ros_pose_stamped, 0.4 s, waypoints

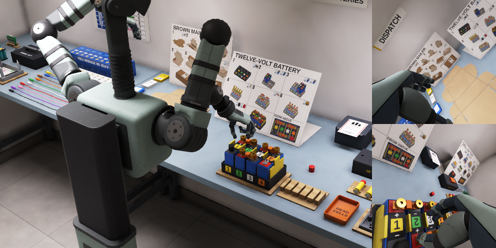R 406 -179 164, 1 0 -100, 66 -75 1, 32, tips 13 17 104, 20 61 106, 5 62 105, -9 34 54. L 433 361 401, 0 0 -100, -100 0 0, 81, tips 13 10 103, 18 -89 104, 3 -89 105, -11 -90 102. Base. Camera -856 -1017 1087, 66 57 -50, 63 -78 -6
right_pose: {position: {x: 0.4063, y: -0.1788, z: 0.1636}, orientation: {x: 0.936, y: 0.353, z: 0.005, w: 0.002}}
right_gripper: {position: 0.0321}
right_thumb: {thumb_x: 0.0133, thumb_y: 0.0167, thumb_z: 0.1045}
right_index: {index_x: 0.0197, index_y: 0.0612, index_z: 0.1056}
right_middle: {middle_x: 0.0050, middle_y: 0.0616, middle_z: 0.1052}
right_ring: {ring_x: -0.0088, ring_y: 0.0335, ring_z: 0.0538}
left_pose: {position: {x: 0.4334, y: 0.3610, z: 0.4009}, orientation: {x: 0.707, y: -0.707, z: 0.001, w: 0.001}}
left_gripper: {position: 0.0806}
left_thumb: {thumb_x: 0.0126, thumb_y: 0.0103, thumb_z: 0.1033}
left_index: {index_x: 0.0177, index_y: -0.0890, index_z: 0.1043}
left_middle: {middle_x: 0.0034, middle_y: -0.0895, middle_z: 0.1053}
left_ring: {ring_x: -0.0105, ring_y: -0.0901, ring_z: 0.1021}
base: {forward: 0.0000, left: 0.0000, turn_left: 0.000}

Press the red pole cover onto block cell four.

right_pose: {position: {x: 0.4988, y: -0.2973, z: 0.1616}, orientation: {x: 0.919, y: 0.395, z: 0.003, w: 0.003}}
right_gripper: {position: 0.0328}
right_thumb: {thumb_x: 0.0131, thumb_y: 0.0165, thumb_z: 0.1045}
right_index: {index_x: 0.0197, index_y: 0.0608, index_z: 0.1056}
right_middle: {middle_x: 0.0050, middle_y: 0.0615, middle_z: 0.1049}
right_ring: {ring_x: -0.0088, ring_y: 0.0334, ring_z: 0.0546}
left_pose: {position: {x: 0.4345, y: 0.3598, z: 0.4008}, orientation: {x: 0.707, y: -0.707, z: 0.000, w: 0.000}}
base: {forward: 0.0001, left: 0.0000, turn_left: 0.000}
